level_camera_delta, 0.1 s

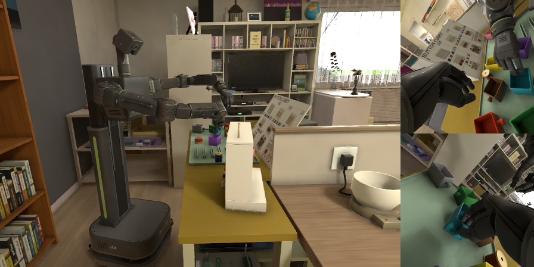R 92 367 1351, 2 97 22, 9 -22 97, 11, tips 12 28 104, 20 51 106, 6 52 105, -8 34 55, -18 33 50. L 163 248 1467, 8 99 -11, -57 14 81, 6, tips 12 -31 104, 20 -48 105, 5 -49 105, -8 -34 55, -18 -33 50. Base. Camera 1200, -1 27 96, 100 2 0

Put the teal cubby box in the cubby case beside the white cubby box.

R500503500500500500499t500502500i500497500m500498500r500500500l500500500 L500500500500500500499t500500500i500500500m500500500r500500500l500500500 B500500500
